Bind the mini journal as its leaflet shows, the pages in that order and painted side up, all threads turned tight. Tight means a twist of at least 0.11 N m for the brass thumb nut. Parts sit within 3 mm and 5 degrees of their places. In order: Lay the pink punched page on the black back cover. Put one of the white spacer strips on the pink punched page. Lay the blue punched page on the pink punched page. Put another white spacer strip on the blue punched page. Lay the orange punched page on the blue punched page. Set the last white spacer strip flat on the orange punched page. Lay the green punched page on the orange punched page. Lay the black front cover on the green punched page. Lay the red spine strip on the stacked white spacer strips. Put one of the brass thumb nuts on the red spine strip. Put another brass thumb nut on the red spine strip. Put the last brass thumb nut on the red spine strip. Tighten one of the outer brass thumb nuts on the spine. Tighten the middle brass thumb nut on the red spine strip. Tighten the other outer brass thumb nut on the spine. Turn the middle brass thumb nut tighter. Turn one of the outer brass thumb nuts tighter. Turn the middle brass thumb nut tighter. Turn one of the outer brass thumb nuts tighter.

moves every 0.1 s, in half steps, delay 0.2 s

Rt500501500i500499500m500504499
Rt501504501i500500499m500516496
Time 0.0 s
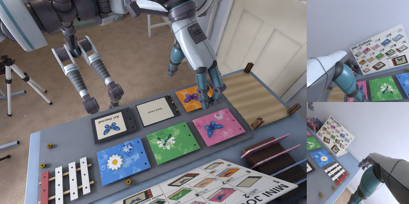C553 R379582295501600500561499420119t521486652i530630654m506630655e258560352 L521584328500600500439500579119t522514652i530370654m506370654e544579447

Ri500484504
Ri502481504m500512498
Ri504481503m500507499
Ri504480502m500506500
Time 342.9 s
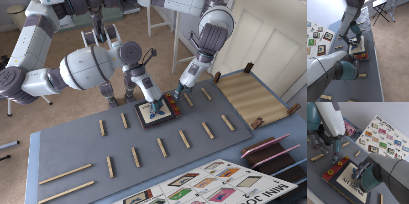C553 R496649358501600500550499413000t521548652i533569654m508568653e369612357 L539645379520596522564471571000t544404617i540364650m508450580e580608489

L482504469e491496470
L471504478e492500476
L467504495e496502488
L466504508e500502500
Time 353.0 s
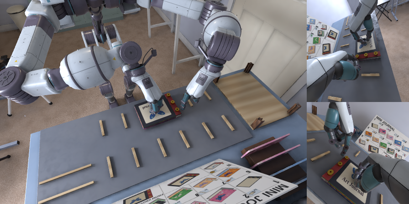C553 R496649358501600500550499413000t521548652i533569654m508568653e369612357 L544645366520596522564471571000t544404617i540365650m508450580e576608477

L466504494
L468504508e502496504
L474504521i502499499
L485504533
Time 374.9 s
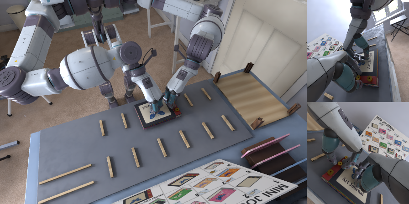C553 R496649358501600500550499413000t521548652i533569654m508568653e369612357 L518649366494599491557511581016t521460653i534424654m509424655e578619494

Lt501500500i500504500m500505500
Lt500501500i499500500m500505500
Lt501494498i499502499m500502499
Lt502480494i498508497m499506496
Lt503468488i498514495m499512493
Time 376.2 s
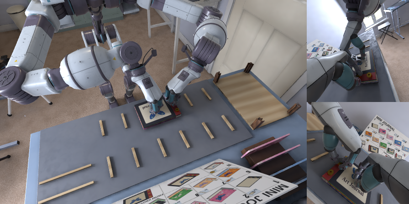C553 R496649358501600500550499413000t521548652i533569654m508568653e369612357 L519650366492599492574511566000t519451652i535428654m508441649e577620490

L498500492500540500500i496520492
L497500493500540500500e486500457
L497500493502540501500t507469486i495522491m500499501
L497500493503538499500
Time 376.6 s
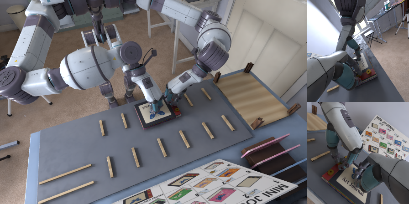C553 R496649358501600500550500413000t521548652i533569654m508568653e369612357 L519650365490599494590511543000t520451652i535426655m508441650e574622483

L499502497500490500500t506470486m500504497
hold
L500502500
hold
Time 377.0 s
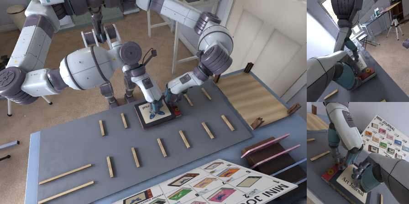C553 R496649358501600500550500413000t521548652i533569654m508568653e370612357 L519650365489599495592512538000t521451652i533425656m508443648e573622478

hold
L498502496501512498500t504472487m499501499
L498502496502520497500
L499502494501524498500
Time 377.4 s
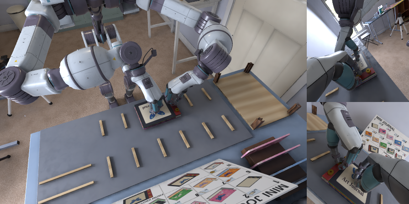C553 R496649358501600500550500413000t521548652i533569654m508568653e369612357 L519650365489599495592512537000t522451652i533425656m508443648e573623480

L501504496500498500500
L501504498
hold
Lt504472488i497527489m500503499
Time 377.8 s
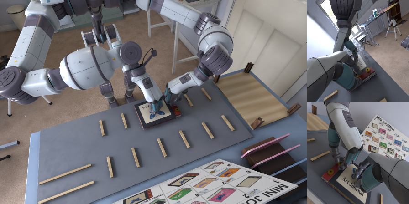C553 R496649358501600500550500413000t521548652i533569654m508568653e369612357 L519650365489599496594511533000t521450652i533424656m507443648e572623478

hold
Lt503476490i497523491
L499502497t501489496i498509497m500500499
L499500497503500499500t499500500i499500500m500499500
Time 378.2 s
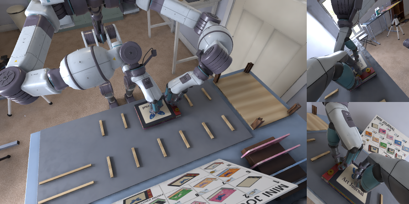C553 R496649358501600500550500413000t521548652i533569654m508568653e369612357 L519650365489599495593512534000t522451652i534424656m507444648e573623479

L499500497503496499500i499499500m500498500
L499500497501494498500t500500499i499499500
L501498498500488500500t500500499i499498500m500498500
L501496498500482500500t500502499i499497499m500497500
L501494498500476500500t499506500i500495499m500490503
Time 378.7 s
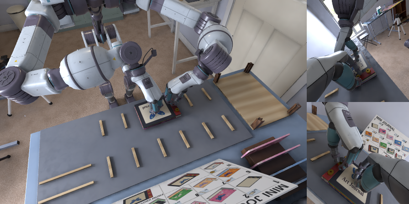C553 R496649358501600500550500413000t521548652i533569654m508568653e369612357 L519649365490599496592511537000t522453652i533423656m507443647e573623479

L501494498500472500500t499508501i500498499m501486505
L501496498500470500500t499506502i501501500m501487506
L501498498499470502500t500503501i501504500m501491504e512488529
L501500498499470502500m501494503
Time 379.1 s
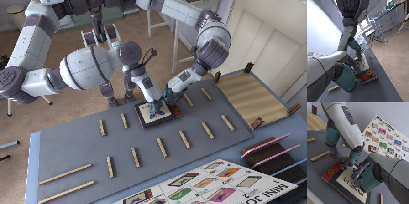C553 R496649358501600500550499413000t521549652i533569654m508568653e369612357 L519648365491599495585510551011t521458652i533419655m507434650e575622484

L500502500500470500500
L500504500500470500500
L501504498500472500500i500501500
L501506498499476502500
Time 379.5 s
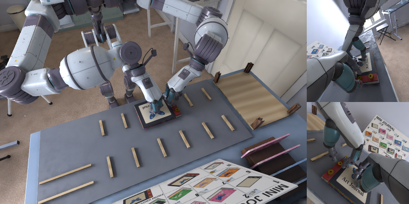C553 R496649358501600500550499413000t521549652i533569654m508568653e369612358 L519647366492599493572510569017t521460653i534422655m509424655e577620489

L501508498499482502500
L501510498500490500500
L502512497
L502510497500498500500
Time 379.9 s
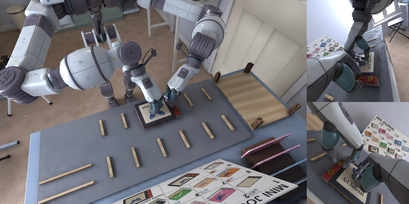C553 R496649358501600500550499413000t521549652i533569654m508568653e369612358 L519647366493599491559511580017t521461653i534423655m509424655e578619493

L502510497
L502508497
hold
hold
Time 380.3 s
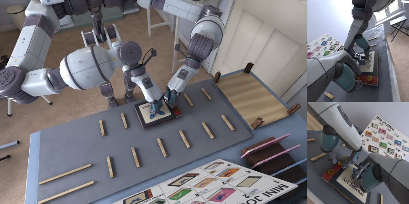C553 R496649358501600500550499413000t521549652i533569654m508568653e369612358 L519649366494599491557511582017t521461653i534423655m509424655e578620494

Li500500499
hold
L502504497
Li500501500
hold
Li500499500m500502499
L501504496t500496500m500505500
L497504493m500505500
Lt500496500m500505500
Lt500496500i500499500m500505499
